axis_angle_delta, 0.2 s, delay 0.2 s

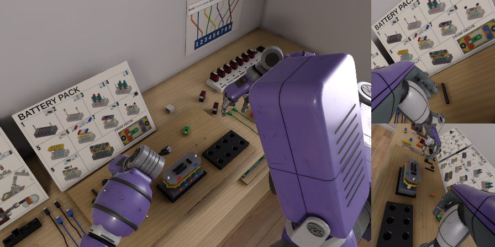R 485 -303 184, 0 0 -100, 47 88 0, 39, tips 15 10 124, 15 84 125, 6 43 74, -10 40 66. L 558 111 117, 1 0 -100, -99 -17 -1, 37, tips 15 -20 125, 24 -73 126, 6 -72 126, -10 -40 66. Base. Camera 108 333 889, 47 -49 -73, -70 -71 3

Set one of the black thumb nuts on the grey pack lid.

right position: 0.0 0.0 0.0; gripper: 3.9; thumb: 0.0 0.0 0.0; index: 0.0 0.0 0.0; middle: 0.0 0.0 -0.1; ring: 0.0 0.0 0.0
left position: 4.0 7.9 -2.6; rotation: -0.03 0.02 1.00 4.9; gripper: 3.3; thumb: 0.0 -0.2 0.0; index: 0.0 0.2 -0.1; middle: 0.0 0.1 0.0; ring: 0.0 0.0 0.0
base: 0.0 0.0 0.0
